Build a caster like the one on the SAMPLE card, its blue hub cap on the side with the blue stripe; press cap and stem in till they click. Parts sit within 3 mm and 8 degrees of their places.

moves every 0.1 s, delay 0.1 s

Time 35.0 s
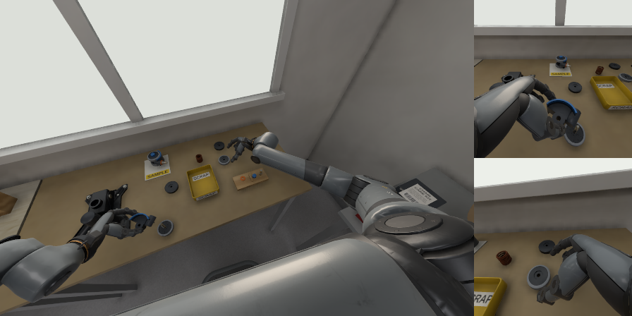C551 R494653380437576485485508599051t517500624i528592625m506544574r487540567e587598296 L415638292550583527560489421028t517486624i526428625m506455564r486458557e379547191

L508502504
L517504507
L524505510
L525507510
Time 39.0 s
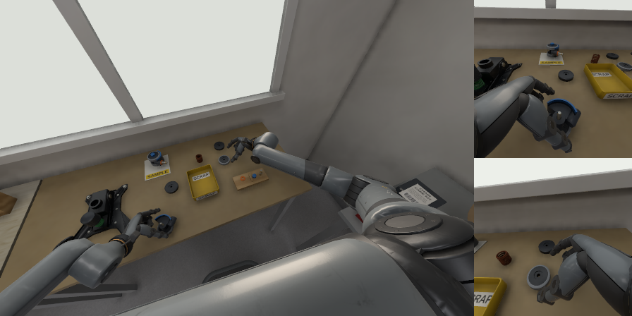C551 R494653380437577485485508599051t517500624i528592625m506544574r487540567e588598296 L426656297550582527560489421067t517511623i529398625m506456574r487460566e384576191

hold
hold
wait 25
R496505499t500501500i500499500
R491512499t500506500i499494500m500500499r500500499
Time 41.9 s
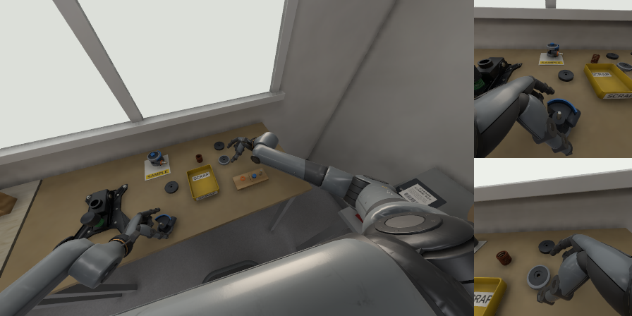C551 R494653380437577485485508599051t517500624i528592625m506544574r487540567e588598296 L426656297550582527560489421070t517513622i529397625m506456575r487460567e384576191

R487518498t500501500i500499500m500500501r500501500
R485520497t500506500i499494500m500500499r500500499
R486517497t500499500i500502500m500500501r500500501
R490512497
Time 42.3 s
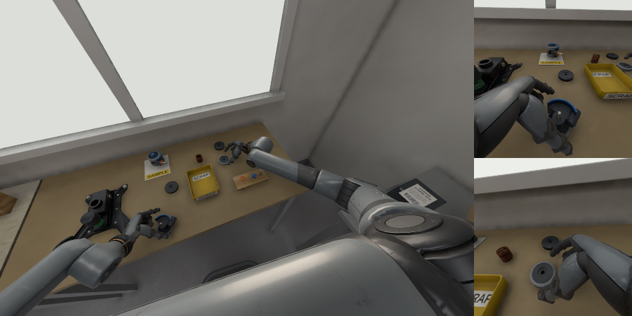C551 R489660379437576484485508599046t517503624i527589625m506544575r487540566e582601296 L426656297550582527560489421070t517513622i529397624m506456575r487460567e384576191

R495506498
Ri500501500
hold
hold
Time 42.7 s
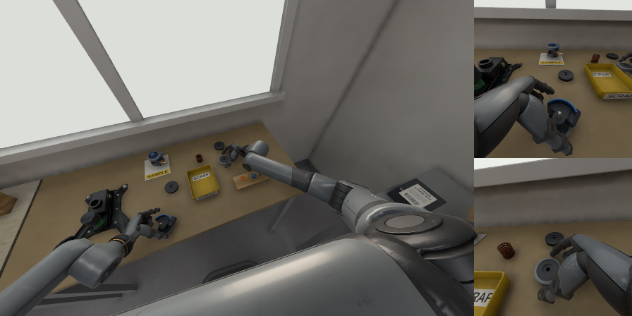C551 R487663378437577485485508599047t517503624i527590625m506544575r487540567e579604296 L426656297550582527560489421070t517513622i529397624m506456575r487460567e384576191

R500500500
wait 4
Rt500504500i500496500
R499501500
Ri500496500
Rt500503500i500495500
R500501500t500503500
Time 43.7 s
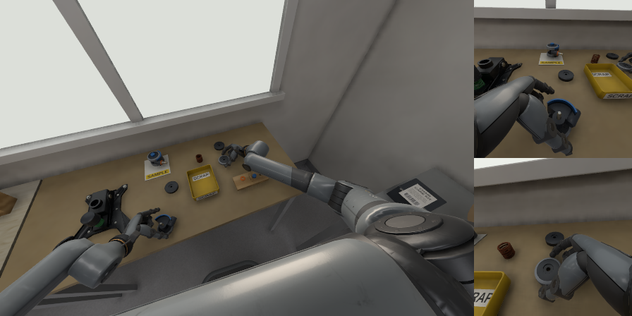C551 R486663378438577485485508599042t517506624i527586625m506544575r487540567e579604296 L426656297550582527560489421070t517513622i529396624m506456575r487460567e384576191

R499501500i500495500
R499501500t500502500i500495500
Rt500498500i500499500
R500501500t500503500i500496500m500500499r500500499
Rt500509500i499492499m500500497r500500497
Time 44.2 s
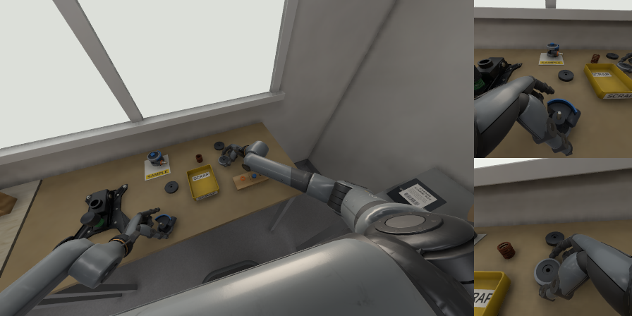C551 R486664378437577485485508599038t517508624i527581625m506544575r487540567e578604296 L426656297550582527560489421070t517513622i529396624m506456575r487460567e384576191

Rt501513499i499487498
Rm500500497r500500497
Rt501514499i499487498m500500497r500500497
Rm500500497r500500497
Rm500500497r500500497
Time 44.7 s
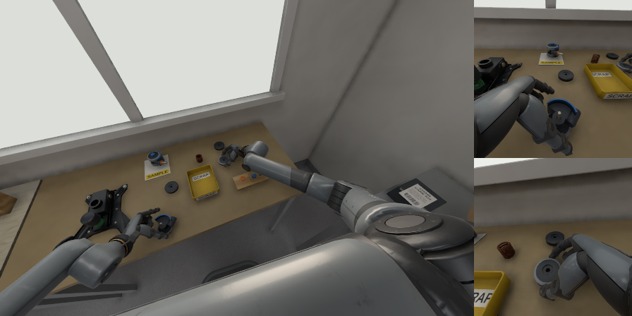C551 R486664378438577485485508599036t516509624i527579625m506544571r487540563e578604296 L426656297550582527560489421070t517513622i529396624m506456575r487460567e384576191

Rm500500497r500500497
hold
Rm500500497r500501497
hold
R500498500m500500497 L499498499
R500489500500499500500m500501498r500501499 L495492497
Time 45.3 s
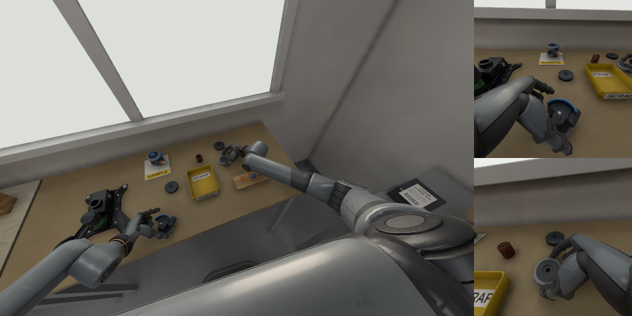C551 R486664378438577485485508599036t516509624i527579625m506544566r487541558e578604296 L426656297550582527560489421070t517513622i529396624m506456575r487460567e384576191

R498479498500496500500 L489484496501498500500
R491470492500490500500 L481477499503493500500
R484468484500485500500 L473473502505487499500
R476471476500482500500 L466473503505484499500
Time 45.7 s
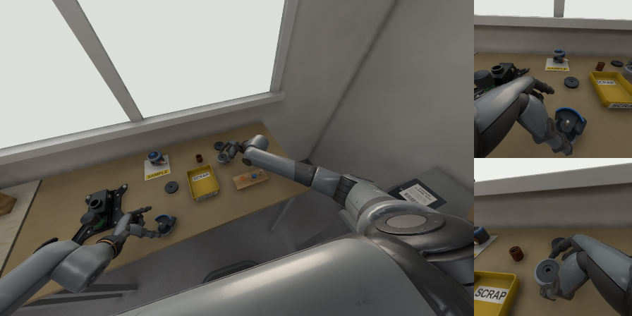C551 R484654376439577479476508597036t515509623i526579625m506545564r487542557e581600298 L420648296548581533566491425070t517513622i529396624m506456575r487460567e383570188

R470479470500481500500 L463474502506484499500e516500475
R467484467500481500500 L462475499507484499500e524509470
R467487466500481500500t504514499r500501499e490489515 L462476495507483500500e529514469
R467488465500481500500 L463475492506483500500e533517471
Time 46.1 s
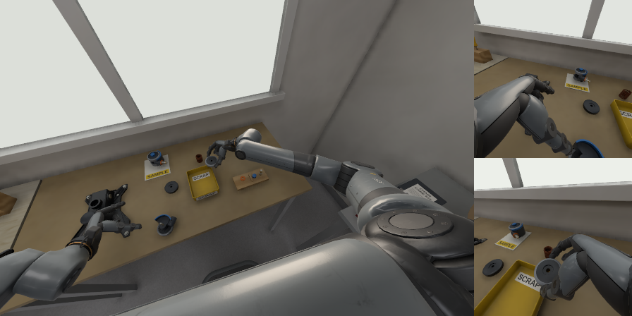C551 R471646362448577463450508586036t515509623i526579625m506545564r487542557e581593305 L403637297540576551582496443070t517513622i529396624m506456575r487460567e390569177

R468490466499481500500 L464475490506483499500e538522473
R467492466499482500500 L465477487506483499500e541524476
R466493466500482500500 L465477484507483500500e542524481
R466494464500481500500 L466477481507483500500e544525485
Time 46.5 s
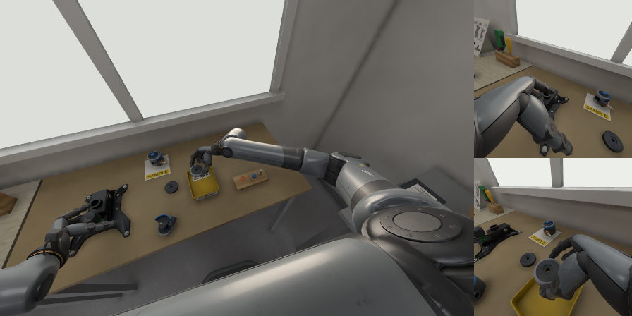C551 R457642347460577450429508570036t517509624i527579625m506545564r486543556e574590311 L387626293525571566594499465070t517513622i529396624m506456575r487460567e405578166

R467495464500482500500 L467477479507484499500e544525491
R468496464500482500500t501513499i499487498 L469478478506484499500e542523495
R468497464500482500500 L473480478505485499500e533516497
R468499464500482500500 L480485482504489500500e522510498
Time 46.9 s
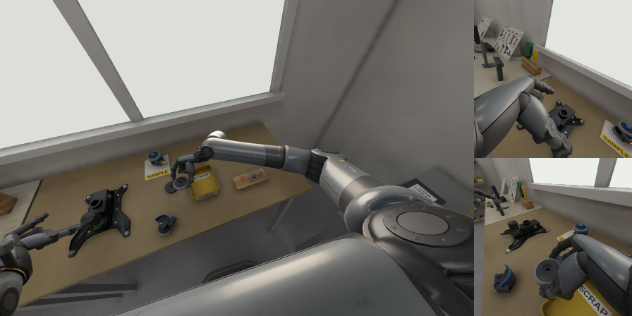C551 R443640332475577441412508547036t517509624i527579625m506545564r486543556e562590315 L373616284509564576599500488070t517513622i529396624m506456575r487460567e423587161

R468501463499482500500 L487490487503493500500e517509500
R470502463499482500500 L493495494e511507502
R474504465500484501500 L498498499501499500500e504503502
R482507472500488501500 Le500500500
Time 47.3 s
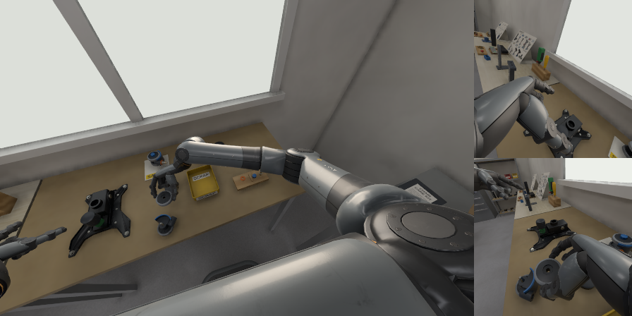C551 R431641315492576436403508522036t516509623i526579625m506545564r486543556e545590315 L368612279502561579600500497070t517513622i529396624m506456575r487460567e430591161

R490507481500491500500
R496504491
hold
hold
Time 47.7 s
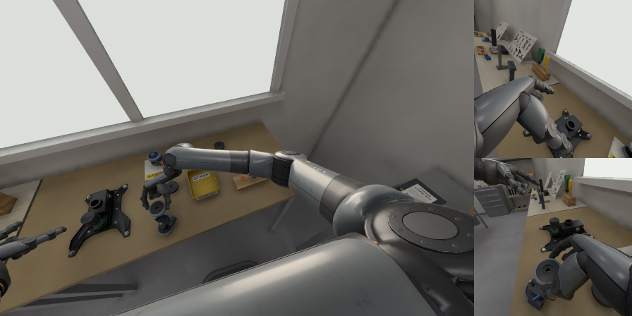C551 R427643308499576435401508511036t516509623i526579625m506545564r486543556e537591313 L368612279502561579600500497070t517513622i529396624m506456575r487460567e430591161

hold
hold
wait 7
R500500499
R502502493
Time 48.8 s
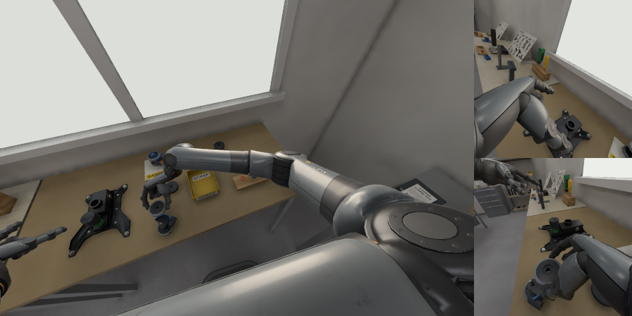C551 R427643309499576435401508511036t516509623i526579625m506545564r486543556e537591313 L368612279502561579600500497070t517513622i529396624m506456575r487460567e430591161

R505504487500500499500
R507505481499501499500
R507505479499501499500
R506506481499501499500
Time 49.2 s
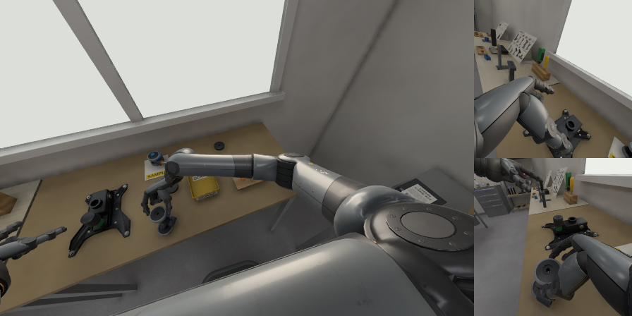C551 R429645302499576435401509512036t516509623i526579625m506545564r486543556e540592313 L368612279502561579600500497070t517513622i529396624m506456575r487460567e430591161

R504506486
R502504493
hold
Rt503514499
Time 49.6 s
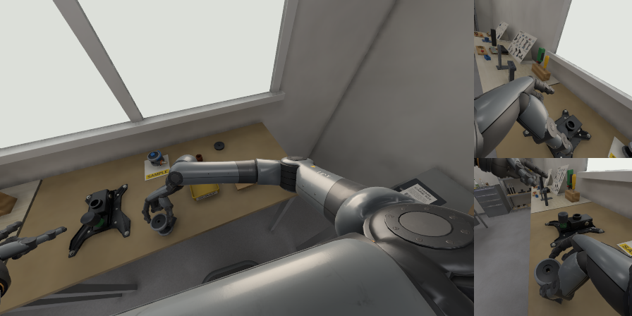C551 R430647297499575434401510513036t516509623i526579625m506545564r486543556e542595312 L368612279502561579600500497070t517513622i529396624m506456575r487460567e430591161

hold
hold
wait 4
R501501499
R501502499
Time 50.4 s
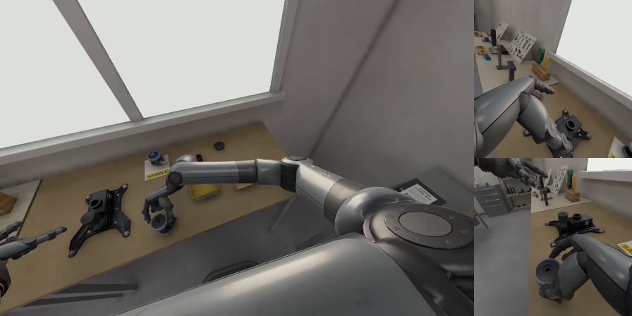C551 R430647297499575434401510513036t517509624i527579625m506545564r486543556e542595312 L368612279502561579600500497070t517513622i529396624m506456575r487460567e430591161

R500504500
R500505501
R500505500
R500505500
